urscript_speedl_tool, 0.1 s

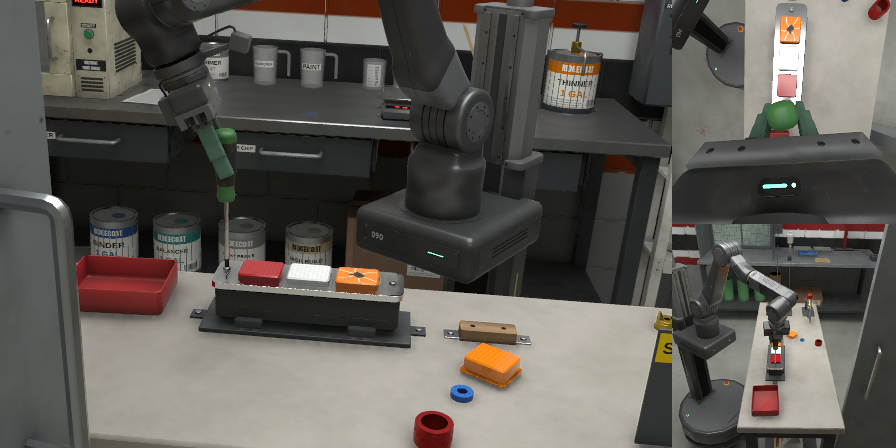R -137 312 1026, 40 92 2, 6 0 -100, 32. Base. Camera 546, 2 36 93, 100 -5 0

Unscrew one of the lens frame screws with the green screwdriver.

speedl(in_tool([0.014, -0.013, -0.019, -0.22, 0.01, 0.59]), a=5)
rq_move(255)
set_base([0.000, 0.000, 0.00])
